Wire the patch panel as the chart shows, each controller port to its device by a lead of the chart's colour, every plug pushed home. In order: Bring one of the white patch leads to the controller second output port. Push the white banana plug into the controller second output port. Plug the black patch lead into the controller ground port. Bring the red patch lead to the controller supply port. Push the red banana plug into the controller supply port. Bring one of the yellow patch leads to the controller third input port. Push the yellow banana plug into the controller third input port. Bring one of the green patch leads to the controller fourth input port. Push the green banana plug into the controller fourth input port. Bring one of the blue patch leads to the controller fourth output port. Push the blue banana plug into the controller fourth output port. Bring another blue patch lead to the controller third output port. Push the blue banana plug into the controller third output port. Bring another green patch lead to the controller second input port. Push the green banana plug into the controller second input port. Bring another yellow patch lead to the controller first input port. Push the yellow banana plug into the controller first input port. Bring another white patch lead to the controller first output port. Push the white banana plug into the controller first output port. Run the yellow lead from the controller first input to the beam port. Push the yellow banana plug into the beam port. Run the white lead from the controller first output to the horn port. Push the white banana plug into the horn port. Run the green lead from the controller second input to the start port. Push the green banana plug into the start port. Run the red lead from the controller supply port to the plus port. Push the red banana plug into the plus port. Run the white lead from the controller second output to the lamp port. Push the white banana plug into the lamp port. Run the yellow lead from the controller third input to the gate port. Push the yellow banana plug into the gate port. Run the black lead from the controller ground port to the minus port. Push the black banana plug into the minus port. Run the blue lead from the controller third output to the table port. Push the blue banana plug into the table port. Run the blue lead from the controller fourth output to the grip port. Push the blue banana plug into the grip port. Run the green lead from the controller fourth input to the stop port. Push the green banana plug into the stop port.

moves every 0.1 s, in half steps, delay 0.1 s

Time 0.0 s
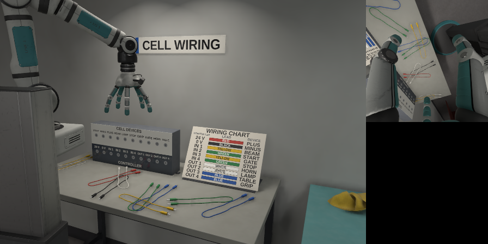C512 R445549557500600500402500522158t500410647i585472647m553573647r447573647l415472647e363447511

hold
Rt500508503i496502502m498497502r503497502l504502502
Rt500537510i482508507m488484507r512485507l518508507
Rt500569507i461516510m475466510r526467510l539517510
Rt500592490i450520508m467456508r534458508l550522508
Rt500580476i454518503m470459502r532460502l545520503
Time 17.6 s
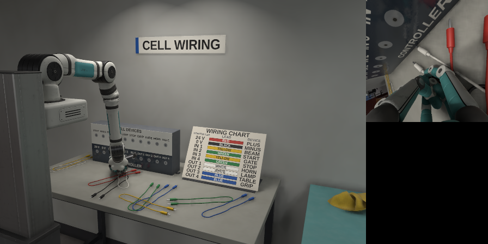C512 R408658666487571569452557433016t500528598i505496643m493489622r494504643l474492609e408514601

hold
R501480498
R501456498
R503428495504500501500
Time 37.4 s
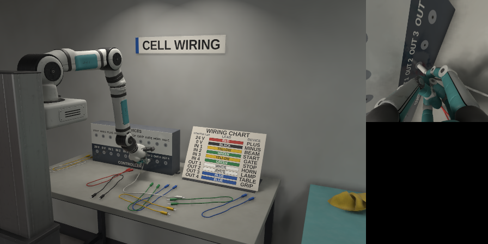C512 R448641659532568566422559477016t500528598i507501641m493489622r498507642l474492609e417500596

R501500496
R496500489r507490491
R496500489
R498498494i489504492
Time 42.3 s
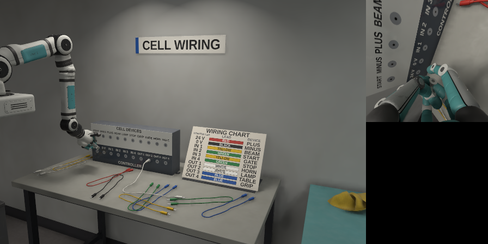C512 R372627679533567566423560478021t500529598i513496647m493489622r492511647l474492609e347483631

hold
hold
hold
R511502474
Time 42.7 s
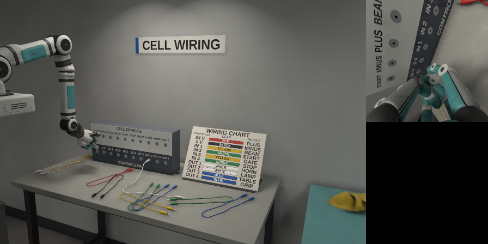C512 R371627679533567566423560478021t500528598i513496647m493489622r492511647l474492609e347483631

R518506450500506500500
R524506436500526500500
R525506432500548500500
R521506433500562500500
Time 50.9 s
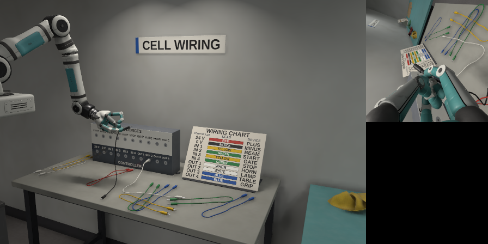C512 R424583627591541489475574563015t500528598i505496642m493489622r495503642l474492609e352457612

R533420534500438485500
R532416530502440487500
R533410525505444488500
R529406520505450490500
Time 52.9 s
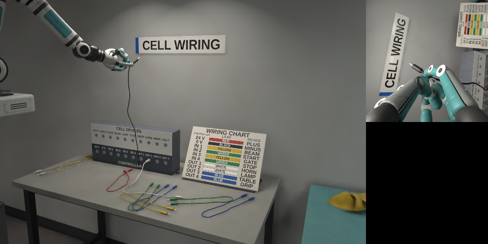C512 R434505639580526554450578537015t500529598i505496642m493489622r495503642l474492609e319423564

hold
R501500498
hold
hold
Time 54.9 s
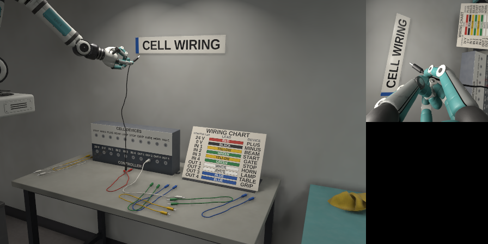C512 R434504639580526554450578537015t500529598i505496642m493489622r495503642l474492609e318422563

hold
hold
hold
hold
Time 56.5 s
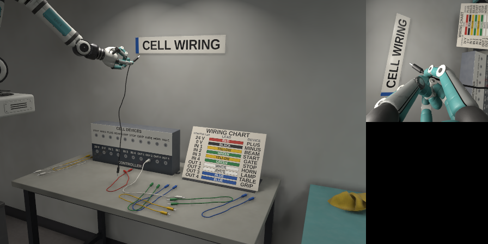C512 R434504639580526554450578537015t500529598i505496642m493489622r495503642l474492609e318422563

hold
hold
hold
hold
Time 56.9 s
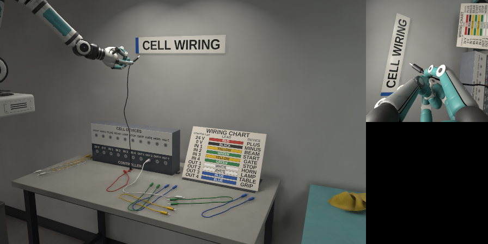C512 R434504639580526554450578537016t500528598i505496642m493489622r495503642l474492609e318422563

hold
hold
hold
hold
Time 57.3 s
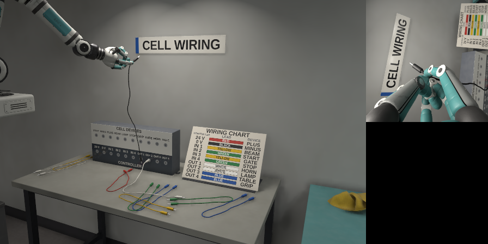C512 R434504639580526554450578537015t500529598i505496642m493489622r495503642l474492609e318422563

hold
hold
hold
hold
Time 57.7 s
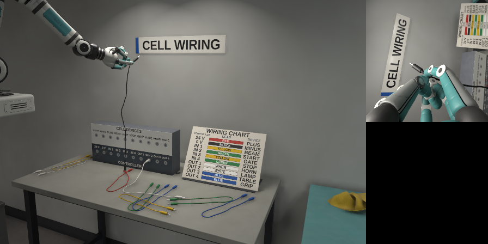C512 R434504639580526554450578537015t500528598i505496642m493489622r495503642l474492609e318422563

hold
hold
hold
hold
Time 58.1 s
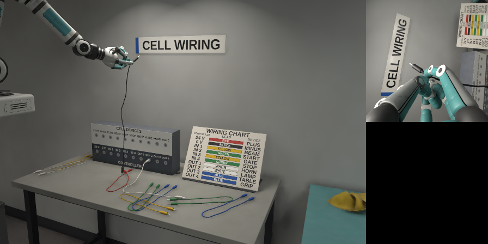C512 R434504639580526554450578537015t500528598i505496642m493489622r495503642l474492609e318422563

hold
hold
hold
hold
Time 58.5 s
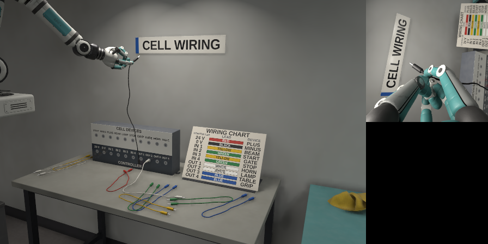C512 R434504639580526554450578537015t500529598i505496642m493489622r495503642l474492609e318422563

hold
hold
hold
hold
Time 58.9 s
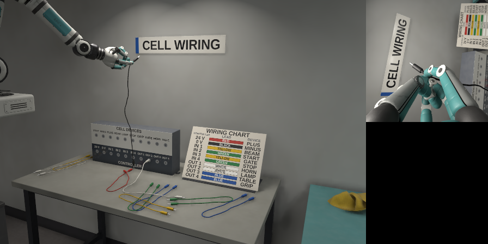C512 R434504639580526554450578537016t500528599i505496642m493489621r495503642l474492609e318422563

hold
hold
hold
hold
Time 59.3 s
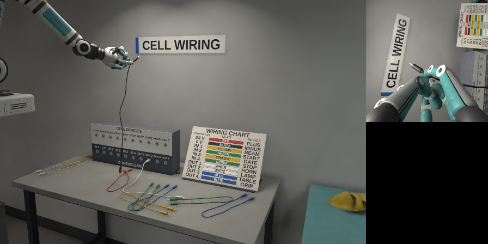C512 R434504639580526554450578537015t500529598i505496642m493489622r495503642l474492609e318422563

hold
hold
hold
hold
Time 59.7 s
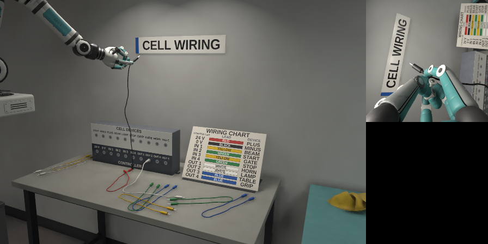C512 R434504639580526554450578537016t500528599i505496642m493489621r495503642l474492609e318422563

hold
hold
hold
hold
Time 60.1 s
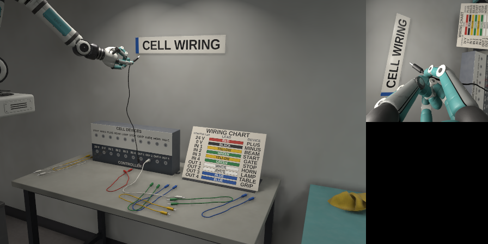C512 R434504639580526554450578537015t500529598i505496642m493489622r495503642l474492609e318422563

hold
hold
hold
hold
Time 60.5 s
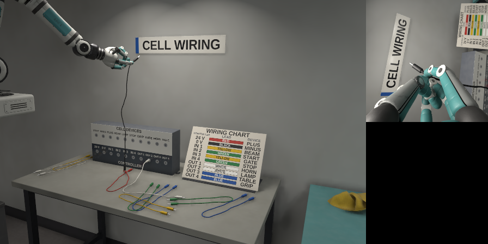C512 R434504639580526554450578537016t500528598i505496642m493489622r495503642l474492609e318422563

hold
hold
hold
hold
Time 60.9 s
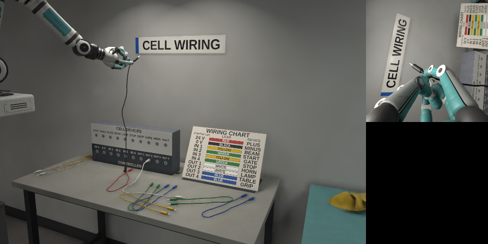C512 R434504639580526554450578537015t500529598i505496642m493489622r495503642l474492609e318422563

hold
hold
hold
hold
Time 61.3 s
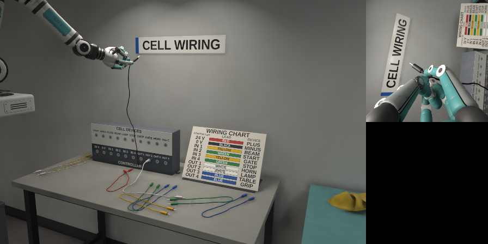C512 R434504639580526554450578537015t500528598i505496642m493489622r495503642l474492609e318422563

hold
hold
hold
hold
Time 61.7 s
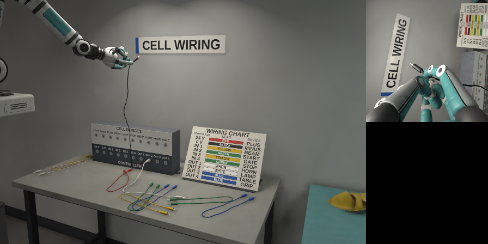C512 R434504639580526554450578537015t500529598i505496642m493489622r495503642l474492609e318422563

hold
hold
R498502473496498507500
R497504449493498512500
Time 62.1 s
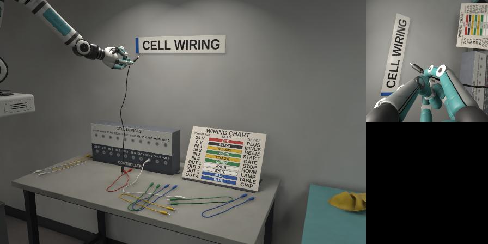C512 R434504639580526554450578537015t500529598i505496642m493489622r495503642l474492609e318422563

R495504437491500513500
R496504439491500513500
R496504440490500514500
R499506442490500514500
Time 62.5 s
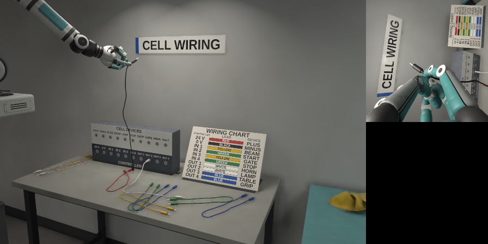C512 R433505628576536553442575532016t500528599i505496642m493489621r495503642l474492609e312422559

R498504444491500513500
R498504446491500513500
R498504446490500514500
R499506448490500514500
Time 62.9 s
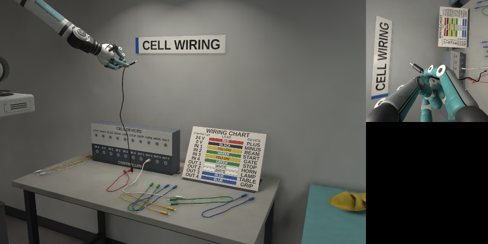C512 R432507615572547551435571527015t500529598i505496642m493489622r495503642l474492609e307422556

R498506446491500513500
R498506444491500513500
R497506442490500514500
R497508442490500514500
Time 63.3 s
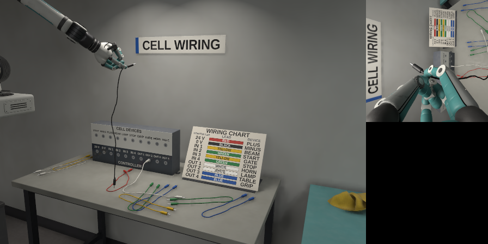C512 R432508604567557547428566522016t500528599i505496642m493489622r495503642l474492609e304422556

R496526459491498511500
R496550487495496506500
R489572524499494502500
R476586558499490502500
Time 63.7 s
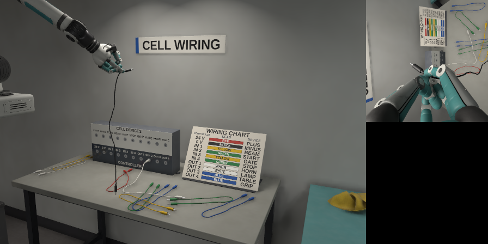C512 R431516596562564545423562517015t500529598i505496642m493489622r495503642l474492609e308422557

R464584580498488501500
R457574591498490501500
R451566594499490502500
R450564595501488502500
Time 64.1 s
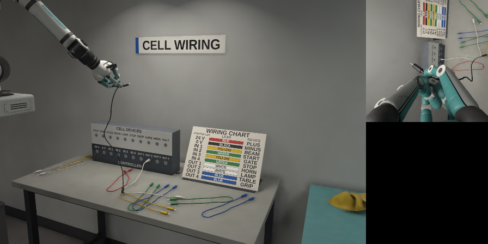C512 R424532611558566549422561511016t500528598i505496642m493489622r495503642l474492609e316422559

R446564592500488500500
R443566588500488500500
R437568582501488502500
R431574575499490502500
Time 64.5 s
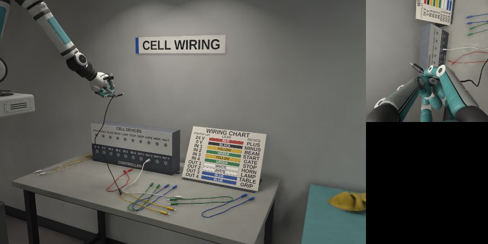C512 R412546632553566553420561503015t500529598i505496642m493489622r495503642l474492609e326424567

R424578567499488502500
R417582557500488500500
R412584548500488500500
R415586543501488502500
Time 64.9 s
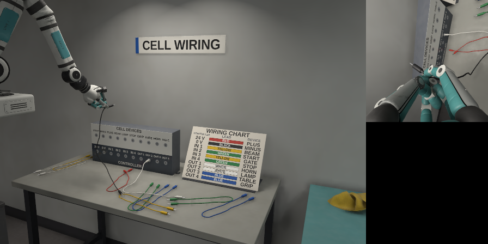C512 R396564647548568556420560496015t500528598i505496642m493489622r495503642l474492609e334429582

R421592541501488502500
R428598539501488502500
R436604538499488502500
R447610537499488502500
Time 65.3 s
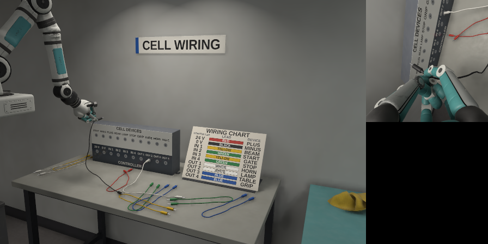C512 R377587658541569560420559488015t500529598i505496642m493489622r495503642l474492609e341446608

R457614538500488500500
R466618538500488500500
R474618539499488502500
R482618545499488502500
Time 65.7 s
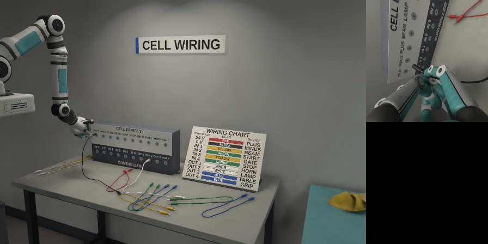C512 R367613667536570562421558480015t500529598i505496642m493489622r495503642l474492609e344471627

R493610552498488501500
R505594557498490501500
R517574555
R520552546501498502500
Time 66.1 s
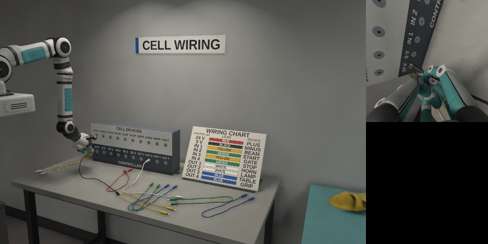C512 R366634678531571564423557474016t500528599i505496642m493489621r495503642l474492609e345488634

R516530531
R509510514
hold
hold
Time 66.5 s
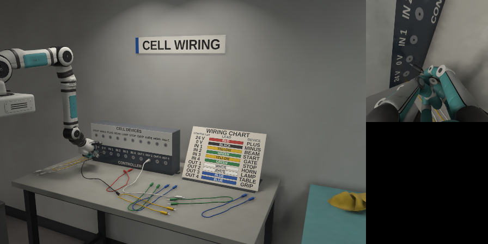C512 R369642686530571564422557473015t500529598i505496642m493489622r495503642l474492609e346497635

hold
hold
hold
hold
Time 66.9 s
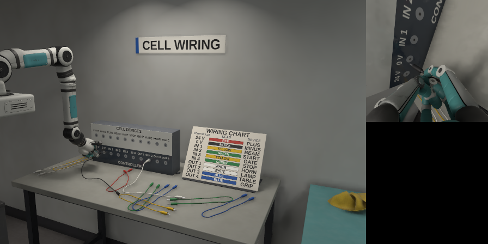C512 R369642686530571564422557473016t500528599i505496642m493489621r495503642l474492609e346496635

R503498495
hold
hold
hold
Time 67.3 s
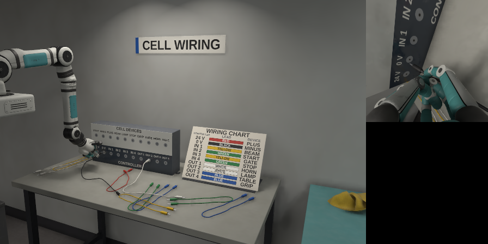C512 R369642685530571564422557473015t500529598i505496642m493489622r495503642l474492609e346496635

hold
hold
hold
hold
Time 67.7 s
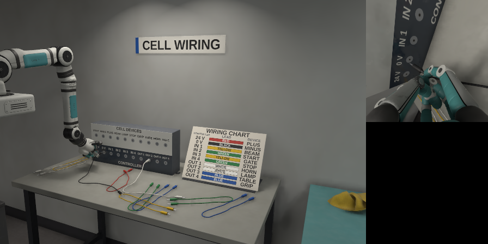C512 R369642685530571564422557473016t500528598i505496642m493489622r495503642l474492609e346496635

hold
R504500505496506501500
R508500512490512503500
R505500509
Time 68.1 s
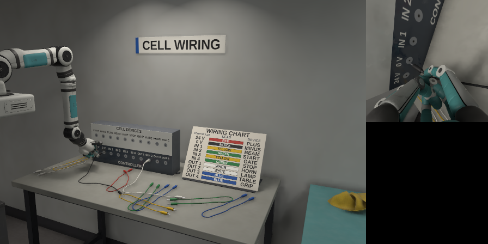C512 R370642686531572562421556474015t500529598i505496642m493489622r495503642l474492609e346496635

hold
hold
hold
hold
R504498499
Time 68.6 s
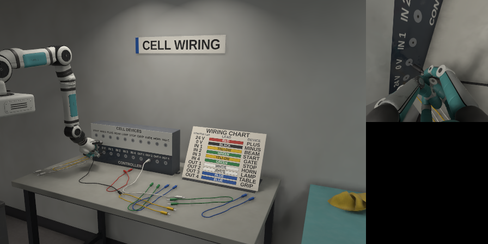C512 R370643687532574559420555475016t500528598i505496642m493489622r495503642l474492609e344496636

hold
R504500501
R503500503
R503498503
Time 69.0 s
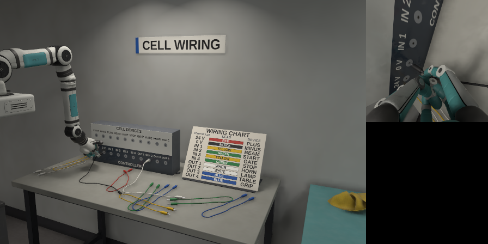C512 R371643687532574559420555475015t500529598i505496642m493489622r495503642l474492609e344496636

R501496504
R500492506
R499490509
R502490512500502500500
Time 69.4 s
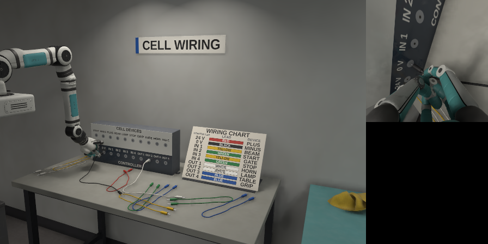C512 R371642689532574559420555475015t500528598i505496642m493489622r495503642l474492609e344496636

R507492515
R509492516
R510492514
R510492514
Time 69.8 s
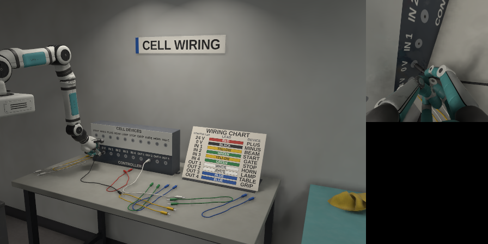C512 R372641691532574559420554475015t500528598i506497642m493489622r496504643l474492609e343495636

R510494514
R509496516
R507496517
R505498511r505491493
